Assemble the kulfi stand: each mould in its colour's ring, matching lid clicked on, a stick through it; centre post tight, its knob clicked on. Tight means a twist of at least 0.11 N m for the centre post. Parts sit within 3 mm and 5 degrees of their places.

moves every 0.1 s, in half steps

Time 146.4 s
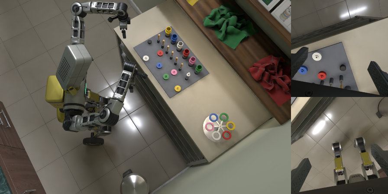C571 R478838389500600500503500400110e452794322 L463845491500600500497500600110e393805500

hold
R500496500 L500496500
R500484500e500484500 L500484500e500484500
R500466500e500466500 L500466500e500466500
R500452500e500456500 L500452500e500454500
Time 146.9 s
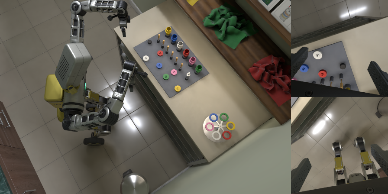C571 R478833389500600500503500400110e452791322 L463840491500600500497500600110e393801500

R500446500e498454503 L500446500e501450498
R500452500e499456502 L500452500e501454498
R500458500e500458500 L500458500e500458500
R500460500e500458500 L500460500e500460500
R500458500e500458500 L500458500e500458500
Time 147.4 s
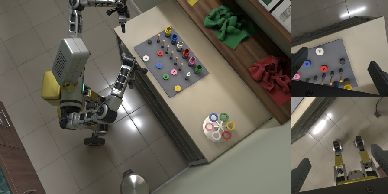C571 R478820389500600500503500400110e452779323 L463827491500600500497500600110e393789499

R500458500e500458500 L500458500e500458500
R500466500e501460498 L500464500e499462502
R500480500e502468497 L500478500e500472504
hold
hold
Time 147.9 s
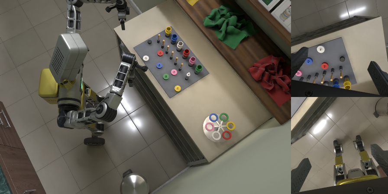C571 R478814389500600500503500400110e452770322 L463821491500600500497500600110e393781500

hold
hold
hold
R491494485 L500500500
R481490465
R469482439
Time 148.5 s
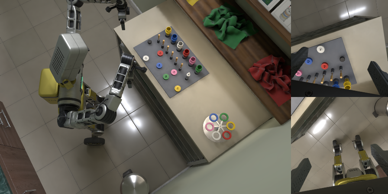C571 R476813385500600500503500400110e451770318 L463821491500600500497500600110e393781500

R459478421
R454476411e468488410
R452474410e461492410
R452474410e459498414
R451476407e458506416
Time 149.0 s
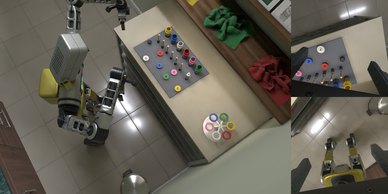C571 R465807362501600501503500400110e443768295 L463821491500600500497500600110e393781500

R451476407e454510418
R451474407e451514423
R454474411e450518429
R457478417
R465482434
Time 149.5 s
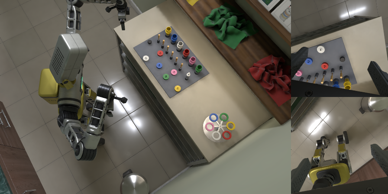C571 R452801338501600501503501400110e430772274 L463821491500600500497500600110e393781500

R478488456
R489494479
hold
hold
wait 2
R500500500 L502498501
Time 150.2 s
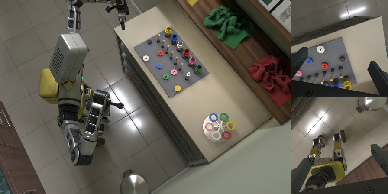C571 R449799332500600500503500400110e427774271 L463821491500600500497500600110e393781500

L502496504500500496500
L505494508500500493500
L505492510501498491500
L508490514500498488500
L509488515500498484500
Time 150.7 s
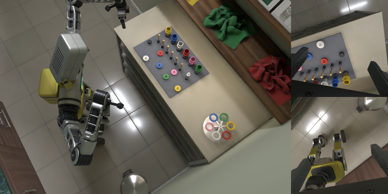C571 R449799332500600500503500400110e427774271 L464819493507600500496500600110e391783501

L512484519502498482500
L513480522500498481500
L516478524499496478500
L517476527501496475500
L517472529502496473500
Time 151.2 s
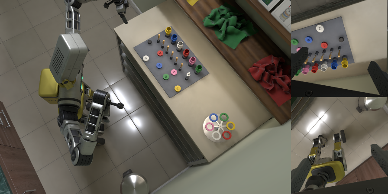C571 R449799332500600500503500400110e427774271 L468814499526597501493501600110e387789503

L517468529502496471500
L519466530501496468500
L521462531501496468500
L522458532500494465500
L524454533501494463500
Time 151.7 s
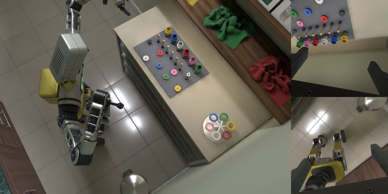C571 R449799332500600500503500400110e427774271 L473804507553585504490502599110e386800506

L525450532501494461500
L523444531501494461500
L523440531499494460500
L523434528500492458500e536548503
L522428525501492456500e548550499
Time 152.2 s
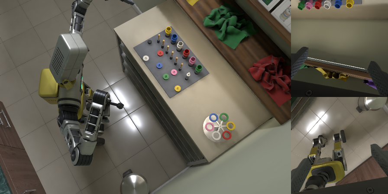C571 R449799332500600500503500400110e427774270 L479789516580560508485507599110e392814508

L521422522499494455500e555546494
L522418518498494454500e566538489
L522412514494494452500e576530483
L522412506491496453500e588526474
L522422499488500458500e596520465
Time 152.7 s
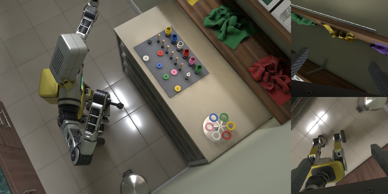C571 R449799332500600500503500400110e427774271 L485767520597521511485517597110e411823504

L521434492486502461500e597518456
L523446486481506465500e594512450
L525456478478508470500e592506441
L528464470476512474500e590500433
L527468456473518474500e584496427
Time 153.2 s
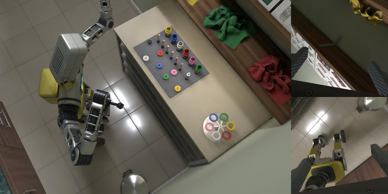C571 R449799332500600500503500400110e427774271 L491752515600492503500537593110e436825490

L526470443468524476500e579492421
L517470433461530476500e573486416
L502466431450536474500e566484407
L481462446432542473500e558474404
L462460481410544475500e547454412
